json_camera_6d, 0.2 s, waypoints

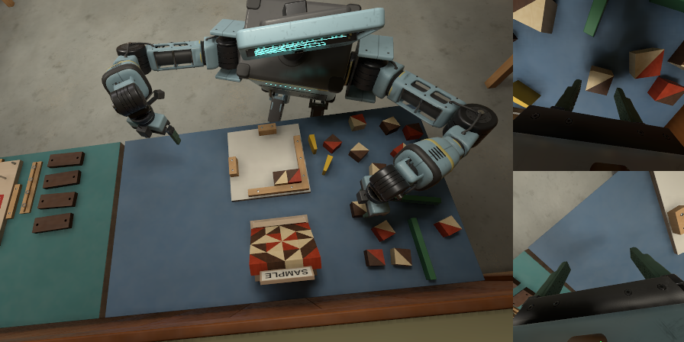R -324 -116 914, 9 37 92, 96 21 -18, 110. L 348 108 861, 8 38 92, 9 92 -38, 61. Base. Camera 937, -9 -38 -92
{"right": {"position": [-0.324, -0.116, 0.914], "rotation": [0.265, -0.903, 0.337, 0.960, 0.213, -0.183], "gripper": 0.110}, "left": {"position": [0.348, 0.108, 0.861], "rotation": [0.993, -0.112, -0.040, 0.088, 0.919, -0.383], "gripper": 0.061}, "base": [0.000, 0.000, 0.000]}

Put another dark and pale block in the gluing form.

{"right": {"position": [-0.324, -0.115, 0.914], "rotation": [0.265, -0.904, 0.337, 0.960, 0.213, -0.183], "gripper": 0.110}, "left": {"position": [0.348, 0.108, 0.862], "rotation": [0.993, -0.113, -0.042, 0.088, 0.919, -0.384], "gripper": 0.061}, "base": [0.000, 0.000, 0.000]}
